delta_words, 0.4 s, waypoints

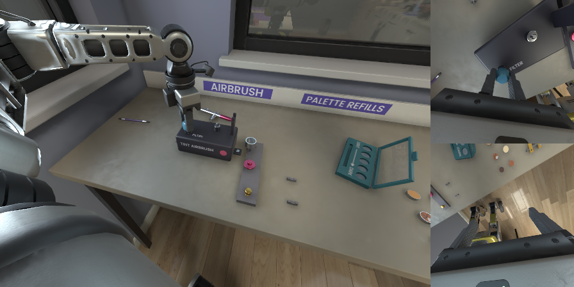R 393 93 24, 0 100 0, 85 0 -52, 110. L -81 312 398, 0 100 0, 47 0 -88, 27. Base. Head 31 45. Camera 408, 0 70 71, 100 0 0

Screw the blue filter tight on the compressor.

R right 0 L away 1 ccw 4 open 15 B500500500
